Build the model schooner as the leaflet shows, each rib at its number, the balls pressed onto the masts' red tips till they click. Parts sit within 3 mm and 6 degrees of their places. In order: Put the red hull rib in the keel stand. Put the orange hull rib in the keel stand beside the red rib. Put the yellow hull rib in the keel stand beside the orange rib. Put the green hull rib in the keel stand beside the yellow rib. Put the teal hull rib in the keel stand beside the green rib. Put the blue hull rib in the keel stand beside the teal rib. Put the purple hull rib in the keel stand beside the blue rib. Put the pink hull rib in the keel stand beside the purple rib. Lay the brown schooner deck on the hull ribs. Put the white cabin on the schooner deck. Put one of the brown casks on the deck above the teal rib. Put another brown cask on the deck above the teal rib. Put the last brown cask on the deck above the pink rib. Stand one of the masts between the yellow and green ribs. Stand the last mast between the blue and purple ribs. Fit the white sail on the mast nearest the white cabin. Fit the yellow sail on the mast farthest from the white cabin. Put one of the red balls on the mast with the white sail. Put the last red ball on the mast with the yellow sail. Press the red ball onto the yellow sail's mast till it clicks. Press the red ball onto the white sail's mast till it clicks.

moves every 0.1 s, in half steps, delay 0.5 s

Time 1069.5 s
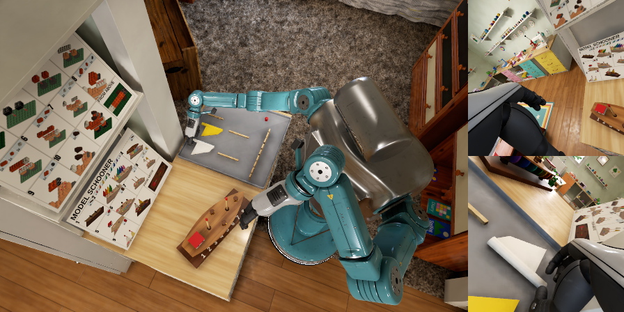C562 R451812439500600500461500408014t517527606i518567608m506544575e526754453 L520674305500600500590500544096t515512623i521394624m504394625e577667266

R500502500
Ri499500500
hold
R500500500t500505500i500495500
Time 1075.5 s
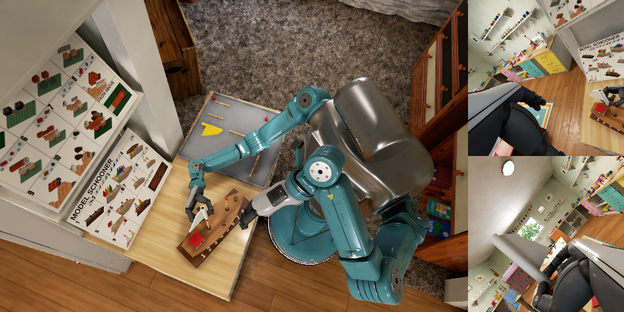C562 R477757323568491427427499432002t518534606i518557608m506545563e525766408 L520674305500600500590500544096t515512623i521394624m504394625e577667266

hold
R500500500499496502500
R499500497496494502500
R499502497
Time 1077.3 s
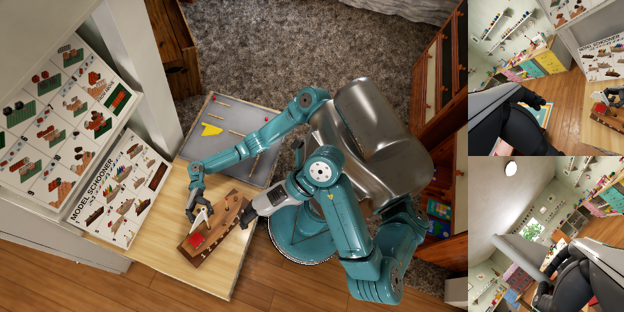C562 R477760322569491428428497431002t518534606i518557608m506545563e525765406 L520674305500600500590500544096t515512623i521394624m504394625e577667266

R500542500515500514500
R500542500521502520500
R500542500524502522500
R500544500526502523500
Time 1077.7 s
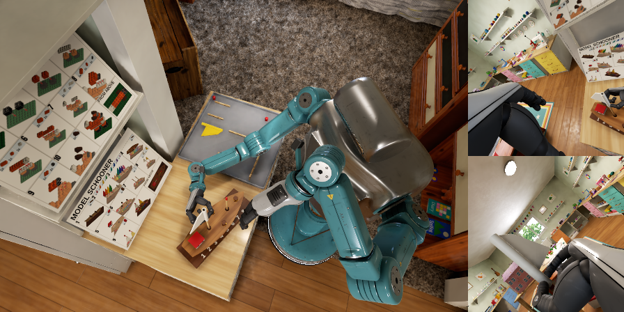C562 R477764323569491428427497431002t518534606i518557608m506545563e525765406 L520674305500600500590500544096t515512623i521394624m504394625e577667266

R500542500525500524500
R500544500525500524500
R498542499524502522500
R500540500523502521500
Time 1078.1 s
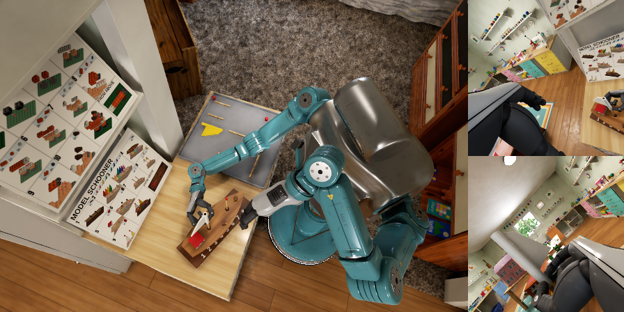C562 R477773323569504427427497431002t518534606i518557608m506545563e524765406 L520674305500600500590500544096t515512623i521394624m504394625e577667266

R500536500515500514500
R500528500
R500516500
hold
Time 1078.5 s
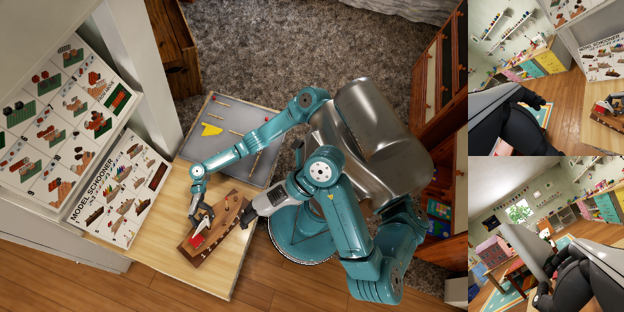C562 R477783323566528430428497431002t518534606i519557608m506545563e524765409 L520674305500600500590500544096t515512623i521394624m504394625e577667266

hold
R500500500500496500500
R498502499500490500500
R498500499502486501500
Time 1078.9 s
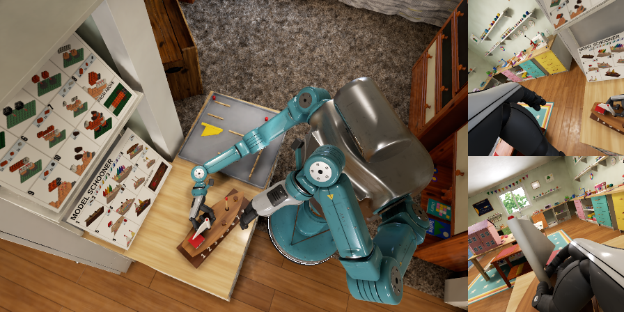C562 R477790323562542433428497431002t518534606i519557608m506545563e524765410 L520674305500600500590500544096t515512623i521394624m504394625e577667266

R500500500503488499500
R500500500501492498500
hold
hold
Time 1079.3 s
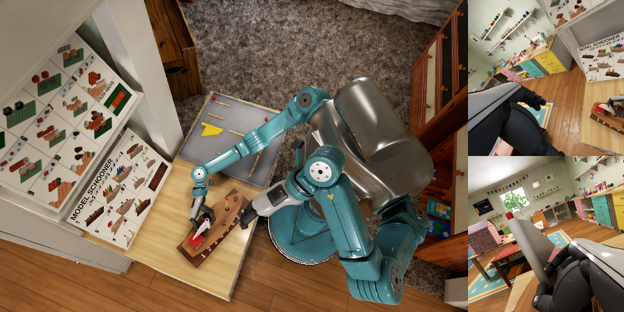C562 R477791323562542434428497430002t518534606i519557608m506545563e523765409 L520674305500600500590500544096t515512623i521394624m504394625e577667266

hold
Rt499505497i501494496
Rt501500500i500499500
Rt500499500i500501500
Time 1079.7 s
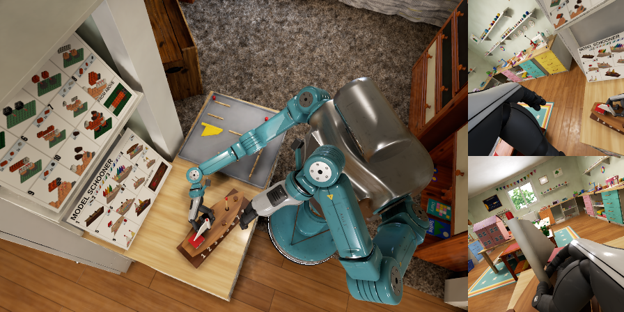C562 R477791323568542440434498425002t518534606i519557608m506545563e520761406 L520674305500600500590500544096t515512623i521394624m504394625e577667266

Rt500498500i500501500
Rt500497500i500502500
Rt500497500i500503500
Rt499493501i499508500m500499504
Rt499496500m500499507
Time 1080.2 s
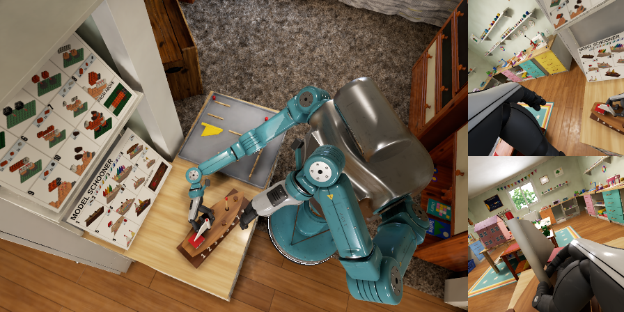C562 R477791323568542440434498425003t518534606i518558608m506545563e520761405 L520674305500600500590500544096t515512623i521394624m504394625e577667266

Rm500499509
Ri499503500
R498500499500500500500i499503500m500500504
Rt500501500m500500502
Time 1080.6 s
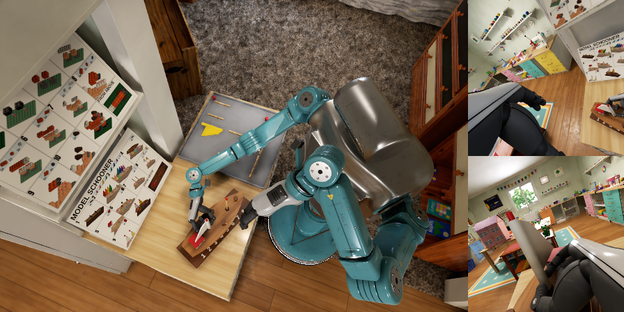C562 R477791323568542440434498425007t518530607i518560608m506545563e520761406 L520674305500600500590500544096t515512623i521394624m504394625e577667266

R490496508i499503500m500500502
R476490520
R468478541
R472466565i500499500
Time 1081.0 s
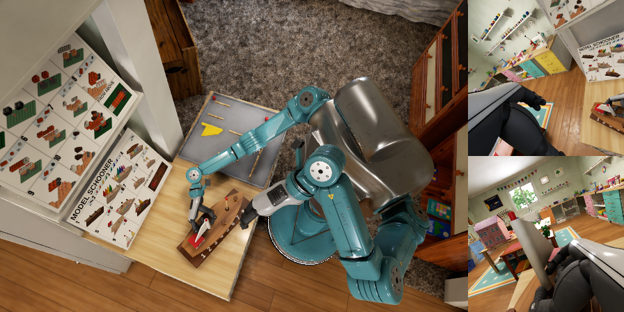C562 R477791323568542440434498425013t517526607i518565608m506543572e520761406 L521674305500600500590500544096t515512623i521394624m504394625e577667266

R486466588502498504500
R506478602506498509500
R521490608510496515500e527516603
R530498609514494520500
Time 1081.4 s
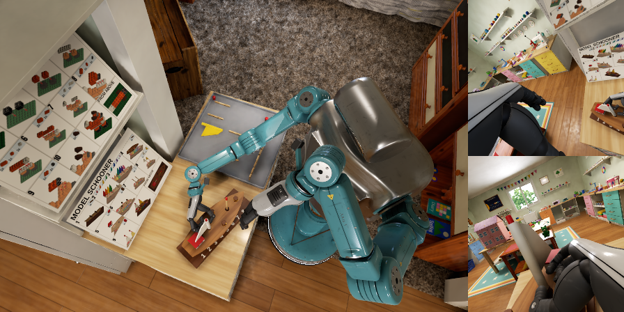C562 R475790325568542440434497425014t517527607i517568608m506543574e518760406 L520674305500600500590500544096t515512623i521394624m504394625e577667266

R534504610514492523500
R535508608516492524500
R535508608516492524500
R532510609516492524500
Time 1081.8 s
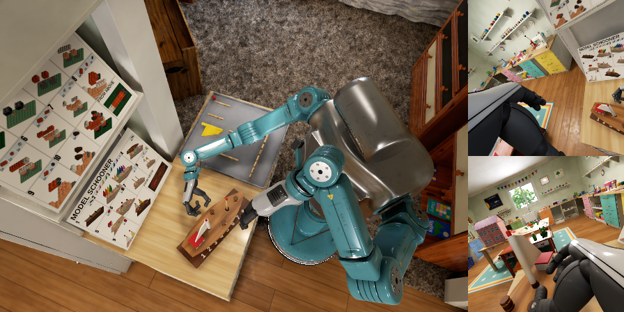C562 R471784342567545441435497424013t517527607i517567608m506543574e518761419 L520674305500600500590500544096t515512623i521394624m504394625e577667266

R525512609516492524500
R518512609516492524500
R510510611517492522500
R502512611517490522500
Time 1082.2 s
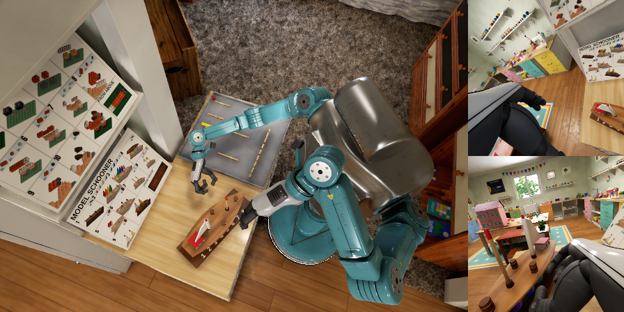C562 R477785362561560448438495422013t517527607i517567608m506543574e526762441 L520674305500600500590500544096t515512623i521394624m504394625e577667266

R496512610516492524500
R487512609518492525500
R480512610518492525500
R472512607518492525500
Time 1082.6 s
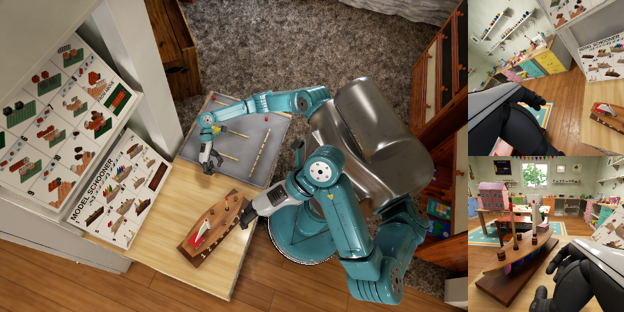C562 R482788389549577460444493417013t517527607i517567608m506543574e535758458 L520674305500600500590500544096t515512623i521394624m504394625e577667266

R467514604516492524500
R463514604518492525500
R461518603518492525500
R459522602518494525500
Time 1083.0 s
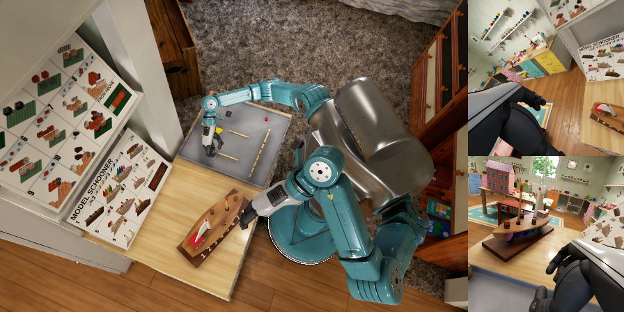C562 R481791413536589472450494414013t517527607i517567608m506543574e541751469 L520674305500600500590500544096t515512623i521394624m504394625e577667266

R461530598517494522500
R462540594515494521500
R468550576511494516500
R480556549508496510500
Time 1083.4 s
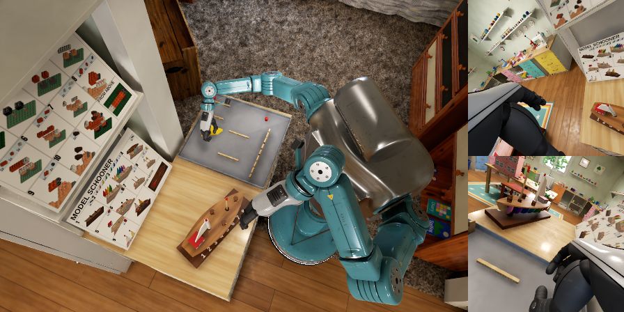C562 R474794435521597485456495410013t517527607i517567608m506543574e541746474 L520674305500600500590500544096t515512623i521394624m504394625e577667266

R490544524506498506500
hold
R497504501
hold
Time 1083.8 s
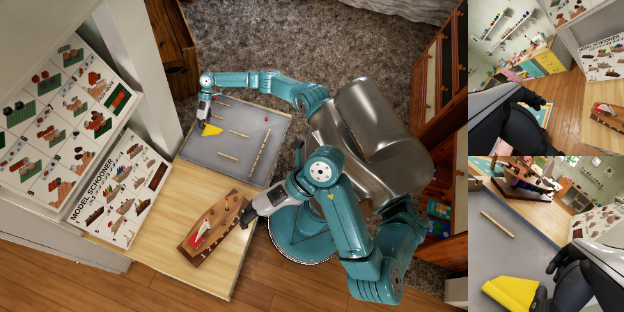C562 R466799454506600495460498408013t517527607i517567608m506543574e538744473 L520674305500600500590500544096t515512623i521394624m504394625e577667266

hold
R501508498500502500500
R501516498
R500522500
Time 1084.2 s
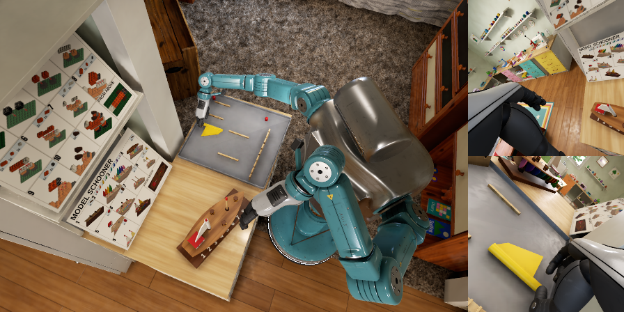C562 R462808464499600500462500407013t517527607i517567608m506543574e534745469 L520674305500600500590500544096t515512623i521394624m504394625e577667266

R498524499
R498526499
R500526500
R500520500
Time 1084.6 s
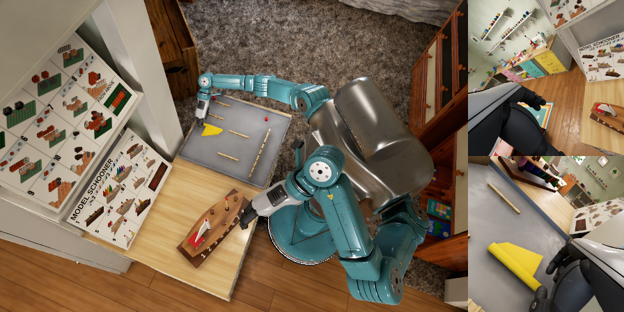C562 R461809464499600500462500407013t517527607i517567608m506543574e534746469 L520674305500600500590500544096t515512623i521394624m504394625e577667266

R500512500
hold
R500504500
hold
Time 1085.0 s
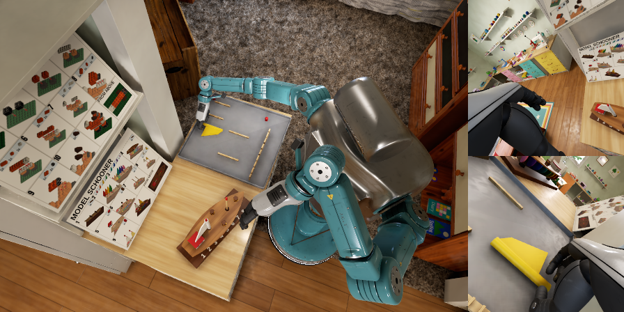C562 R461813463499600500461500408013t517527607i517567608m506543574e532747467 L520674305500600500590500544096t515512623i521394624m504394625e577667266

hold
R500500500t500502500i500498501
R500498500t500504500i500496501
Rt500504500i500495501
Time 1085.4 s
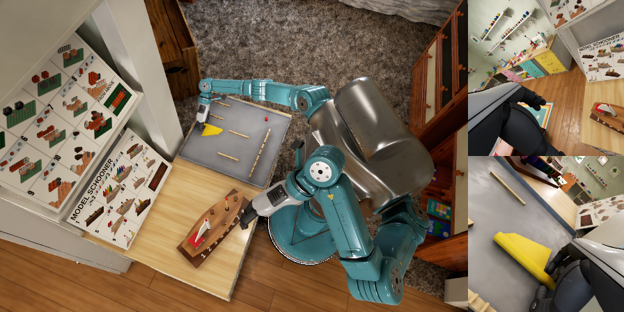C562 R461817463499600500461500408013t517527607i517567607m506543574e531748465 L521674305500600500590500544096t515512623i521394624m504394625e577667266

R500498500t500503500i501495500
Rt500502500i501495500
Rt500502500i501494500
Rt500502500i500495500
Rt500500499i500498499
Rt501505497i501495496m500500498
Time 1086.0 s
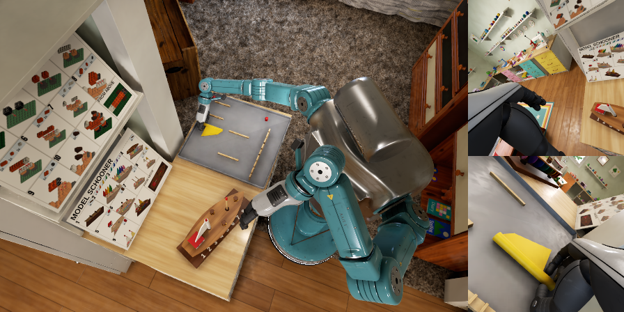C562 R461817463499600500461500408009t517530607i517565608m506543574e531748465 L520674305500600500590500544096t515512623i521394624m504394625e577667266

R501496503t501510494i502491493m500500497
R502478501t501511494i502490494m500500497
R500456496t501511495i502489495m500500497
R506434475499502497500m500500497
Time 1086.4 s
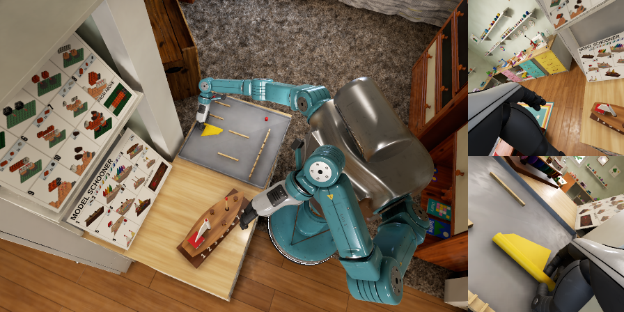C562 R461816463499600500461500408004t517532607i518559609m506543574e531748465 L520674305500600500590500544096t515512623i521394624m504394625e577667266

R513422452495502492500m500500497
R519426430489504487500t501511495i502488493m500500497e521482527
R521438419483504478500
R520452421480506471500m500500497
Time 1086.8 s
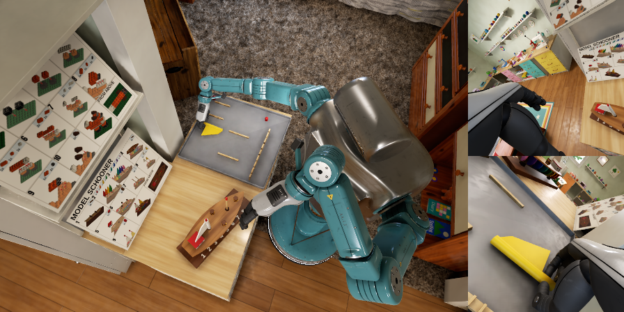C562 R462813464499600500461500408002t518534605i518558607m506543571e532747467 L520674305500600500590500544096t515512623i521394624m504394625e577667266

R514460427478508468500
R515466429478508468500m500500497
R515468429478506468500
R515470429478506468500
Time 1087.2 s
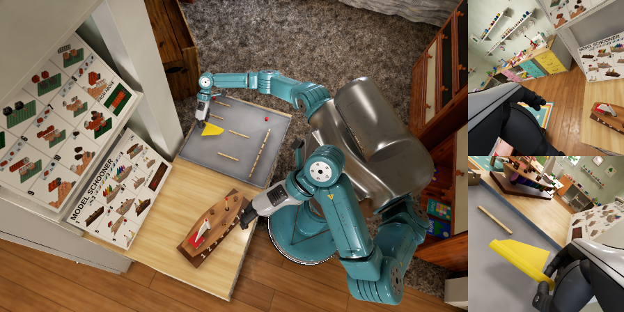C562 R465798452506600496459499409001t518534606i518557608m506543568e538744473 L521674305500600500590500544096t515512623i521394624m504394625e577667266

R515470429476508469500m500501499
R518472429476508469500
R518472429478508468500
R518472429478508468500
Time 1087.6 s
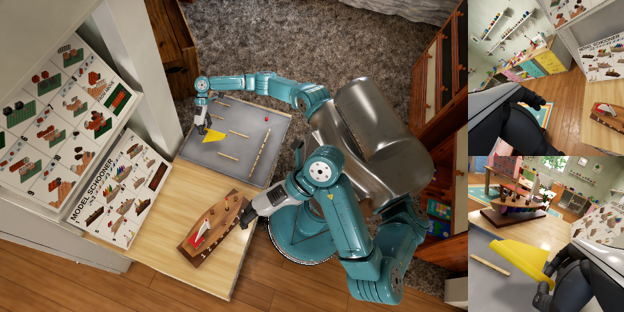C562 R468790438525595482455495411001t518534606i518557608m507543565e535744471 L520674305500600500590500544096t515512623i521394624m504394625e577667266

R518470429478506468500
R518472429478506468500
R518472429476508469500
R518474429476508469500
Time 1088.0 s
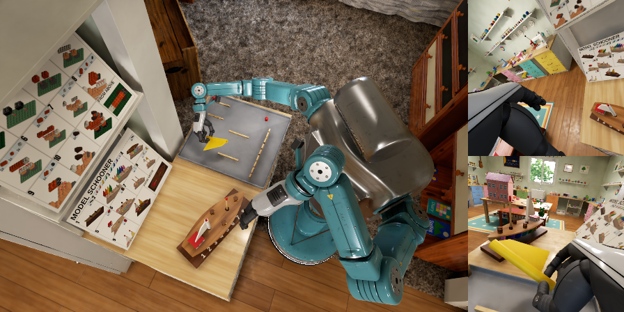C562 R473783420547581464448492415002t518534606i518557608m507544563e531747466 L520674305500600500590500544096t515512623i521394624m504394625e577667266

R518474429478508468500
R519474427478508468500e506526478
R519472427478508468500
R520472428478508468500
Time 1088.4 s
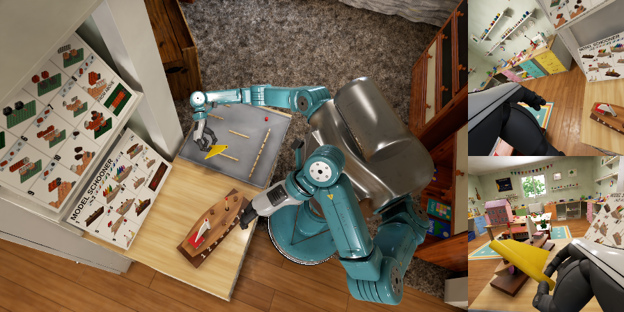C562 R477777407560564452443492418002t518534606i518557608m507544563e530752461 L520674305500600500590500544096t515512623i521394624m504394625e577667266

R520474428478508468500
R521476426478508470500
R521472424478508470500
R523470416480506471500
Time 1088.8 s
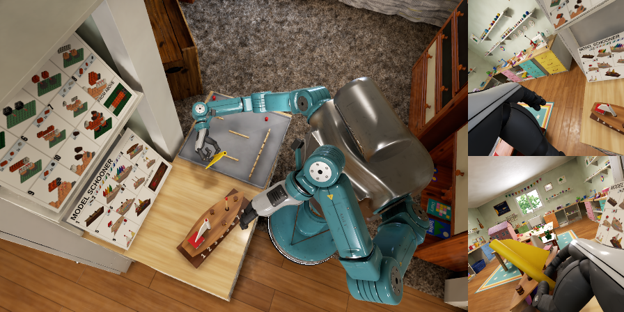C562 R482770389570536439436494423002t518534606i518557608m507544563e531758455 L520674305500600500590500544096t515512623i521394624m504394625e577667266

R526468408481506474500
R528466400487504483500
R529470403495504490500
R524484418498502496500
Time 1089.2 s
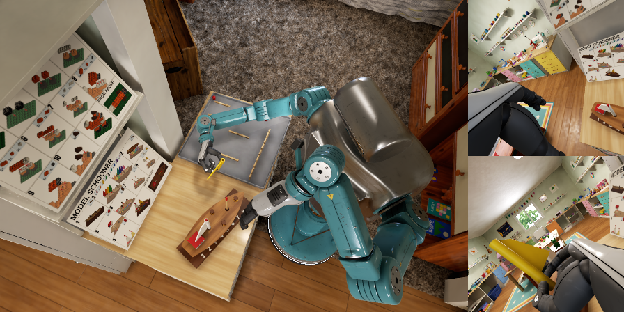C562 R486763373572510431431497427002t518534606i518557608m507544563e535764449 L520674305500600500590500544096t515512623i521394624m504394625e577667266

R515498441
R508504467
hold
hold
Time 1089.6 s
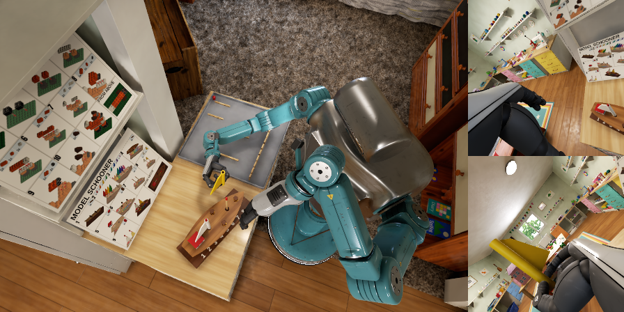C562 R492755354570490429429501430002t518534606i518557608m507544563e538771440 L520674305500600500590500544096t515512623i521394624m504394625e577667266

R499500502
hold
R497502501498502499500
R496506502495504497500
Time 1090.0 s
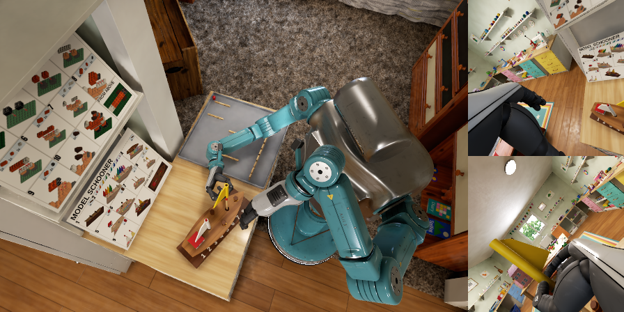C562 R495755343570489429429501430002t518534606i518557608m507544563e538773433 L520674305500600500590500544096t515512623i521394624m504394625e577667266

R496510502496506495500t501510496i503487492m500501499
R499514502
R500512500500500500500
hold
R500502500
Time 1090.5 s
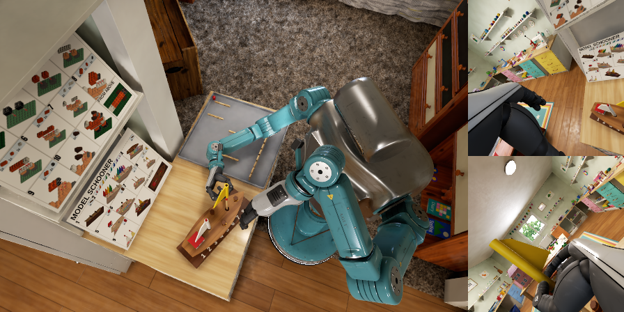C562 R495755343569489429428501430002t518534606i518557608m507544563e538773433 L520674305500600500590500544096t515512623i521394624m504394625e577667266

hold
hold
R500500500499496502500
R498500499496492502500
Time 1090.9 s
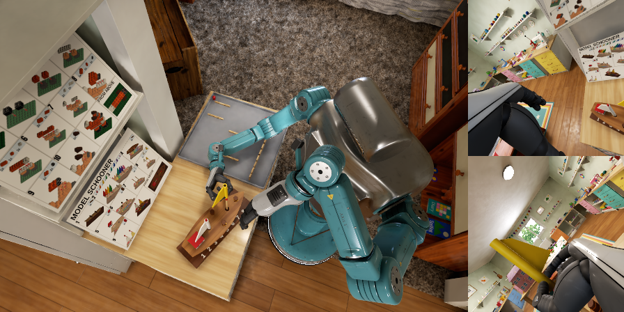C562 R494757343567486427426501432002t518534606i518557608m506545562e540774433 L520674305500600500590500544096t515512623i521394624m504394625e577667266

hold
R500500500
R502500501500498500500
hold
hold
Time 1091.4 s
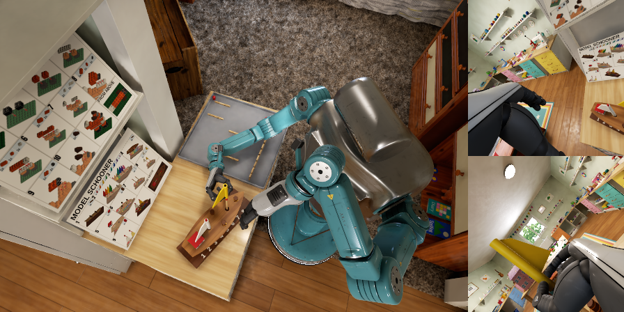C562 R494757343569486429428500431002t518534606i518557608m506545562e540774432 L520674305500600500590500544096t515512623i521394624m504394625e577667266

hold
hold
R500502500
R500506500
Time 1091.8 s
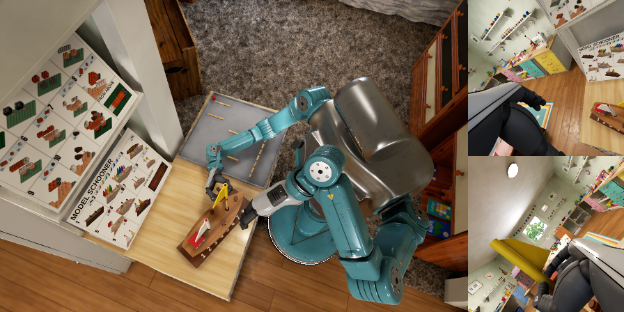C562 R494757343570486430430499429002t518534606i518557608m506545562e539774431 L520674305500600500590500544096t515512623i521394624m504394625e577667266

R500508500
R500508500
hold
hold
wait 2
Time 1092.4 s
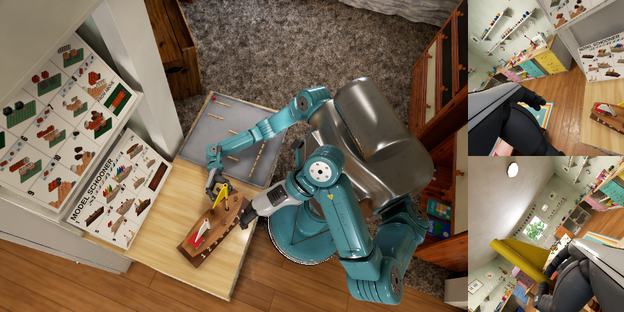C562 R494758343570486431430499429002t518534606i518557608m506545562e539774431 L520674305500600500590500544096t515512623i521394624m504394625e577667266

hold
hold
hold
hold
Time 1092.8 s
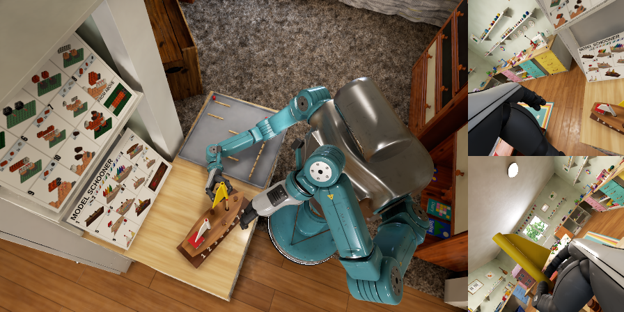C562 R494758343570485431430499429002t519534606i519557608m506545562e539774431 L521674305500600500590500544096t515512623i521394624m504394625e577667266

hold
hold
hold
R500502500502498508500
R500506500504498512500
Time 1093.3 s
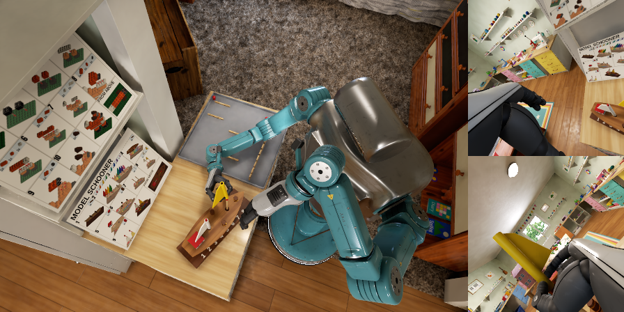C562 R494758343570486431430499429002t519534607i519557608m506545562e539774431 L521674305500600500590500544096t515512623i521394624m504394625e577667266

R500516500502498508500
R500524500
R500534500502500504500
R501540498508500507500
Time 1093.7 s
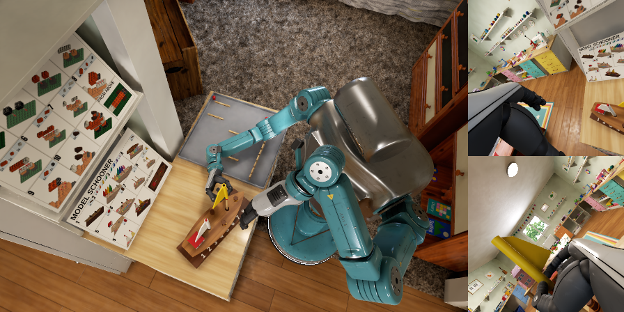C562 R494759343570486430430499429002t519534607i519557608m506545562e539774431 L520674305500600500590500544096t515512623i521394624m504394625e577667266

R501544498515500514500
R498542499520502521500
R498542499522502525500t499511495
R500542500525502524500
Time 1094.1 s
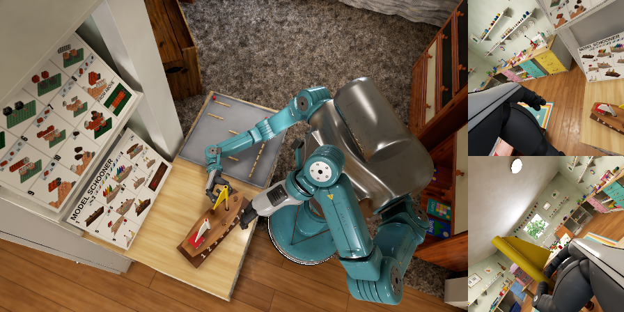C562 R494762343572490431431496428002t519534607i519557608m506545562e538773430 L520674305500600500590500544096t515512623i521394624m504394625e577667266

R500542500525502524500
R501542498523502523500
R500542500523500523500
R500542500521500522500e492490516
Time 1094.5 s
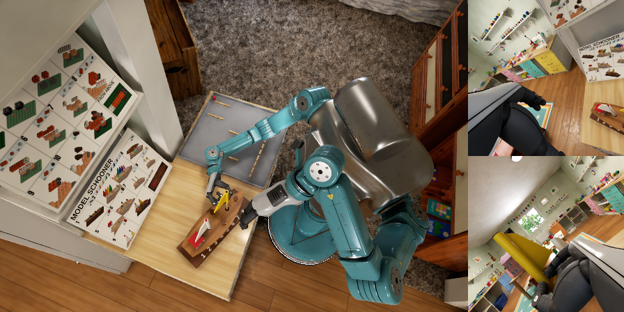C562 R494773343572507431431496428002t518534607i519557608m506545562e538773431 L520674305500600500590500544096t515512623i521394624m504394625e577667266

R500536500514500516500
R501528498
R501516498
hold
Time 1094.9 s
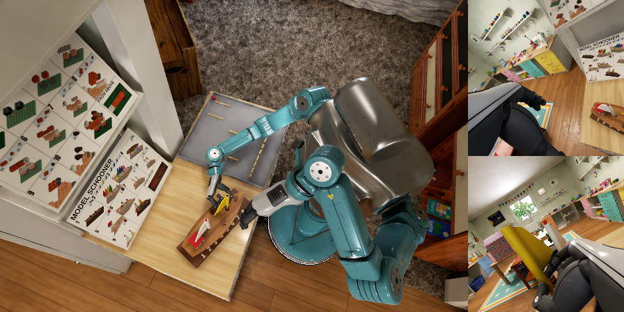C562 R495782343568531433431496428003t517533607i519557608m506545562e537772434 L520674305500600500590500544096t515512623i521394624m504394625e577667266

hold
hold
hold
R500500500502494501500
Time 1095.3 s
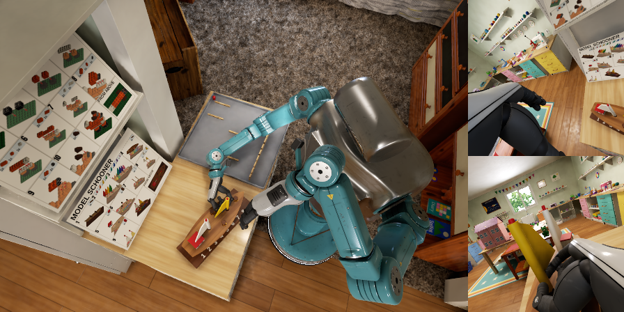C562 R494790343565542436431496428003t517533607i519557608m506545562e536771435 L520674305500600500590500544096t515512623i521394624m504394625e577667266

R498500499502488501500
R498500499500490500500
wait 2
Rt501509496i502491494
Rt500503499i501497498
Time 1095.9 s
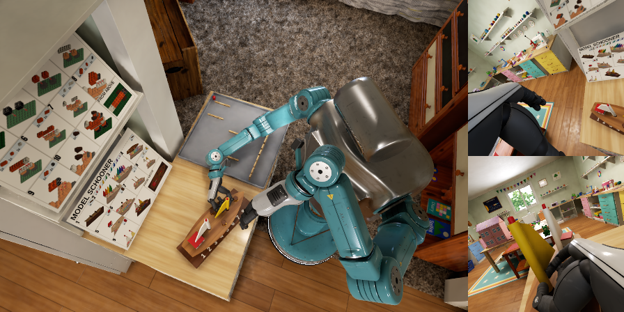C562 R495790343566542438433497426003t517533607i519557608m506545562e536771435 L520674305500600500590500544096t515512623i521394624m504394625e577667266

Rt500499500i500501500
Rt500498500
Rt500497500i499502500
Ri499502500
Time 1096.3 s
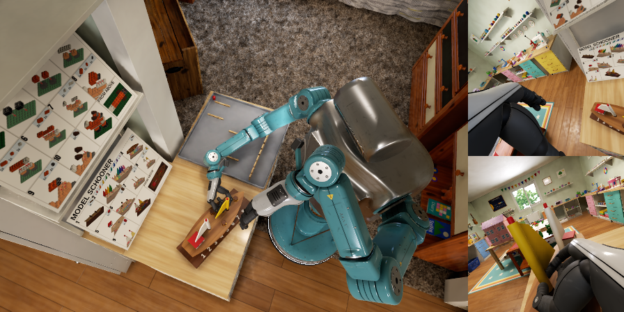C562 R495790343568542440435496424003t517533607i519557608m506545562e534770433 L520674305500600500590500544096t515512623i521394624m504394625e577667266

Rt500495500i499507499m500499502
Ri499507500m500499506
Rt500498499
Ri500502500m500500506
